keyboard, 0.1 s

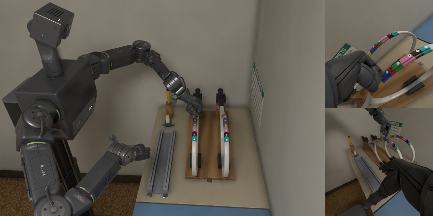R -179 809 876, -34 80 50, 87 6 49, 81, tips 13 -10 103, 18 89 104, 3 90 105, -11 90 102, -24 88 86. L 94 808 1108, 1 100 -1, -99 1 14, 0, tips 17 -37 68, 15 -38 104, 5 -37 62, -9 -34 56, -18 -33 50. Base. Camera 1097, -4 56 83, 100 8 0

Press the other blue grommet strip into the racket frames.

L> r7
